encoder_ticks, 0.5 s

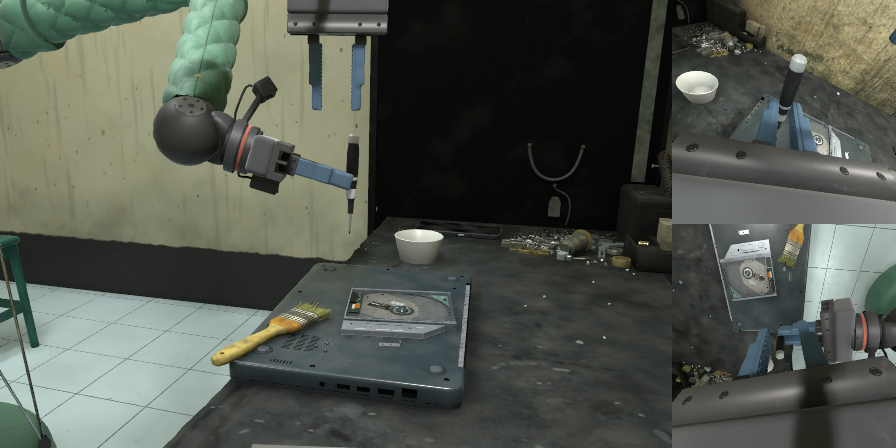R joints 93 27 -82 69 89 -99 -63, 971 -158 267, -1 0 -100, -97 -26 1, 34. L joints 105 4 -126 87 33 -79 -52, 963 -98 163, 92 26 -30, 30 -95 10, 14. Torso joints 541. Camera 1162 -847 292, -26 94 -24, 96 27 0
3105,2357,1112,2833,3059,918,1329,34,3243,2089,612,3037,2426,1146,1454,14,541

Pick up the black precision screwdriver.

3103,2310,1101,2819,3060,934,1363,34,3243,2086,607,3042,2404,1132,1395,0,539
